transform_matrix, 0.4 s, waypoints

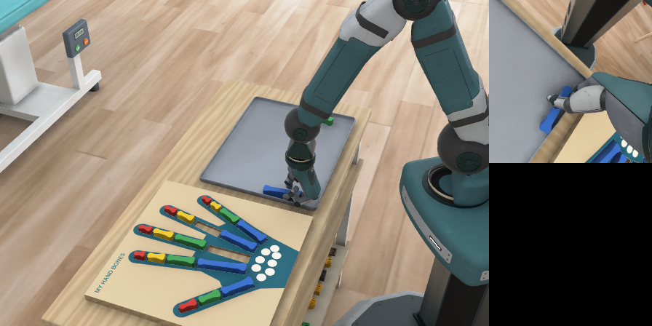R 368 -186 16, 47 -37 -80, -63 50 -60, 0, tips 55 40 118, 20 45 120, 5 41 64. Base. Camera 727 819 1001, -19 -75 -64, -97 25 0
matrix: -0.621 -0.626 0.471 0.368 -0.784 0.496 -0.374 -0.186 0.000 -0.602 -0.799 0.016; gripper: 0.000; thumb: 0.055 0.040 0.118; index: 0.020 0.045 0.120; middle: 0.005 0.041 0.064
base: 0.000 0.000 0.000

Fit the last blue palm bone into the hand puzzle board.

matrix: -0.622 -0.625 0.472 0.366 -0.783 0.496 -0.375 -0.188 0.000 -0.603 -0.798 0.016; thumb: 0.054 0.041 0.118; middle: 0.005 0.040 0.065
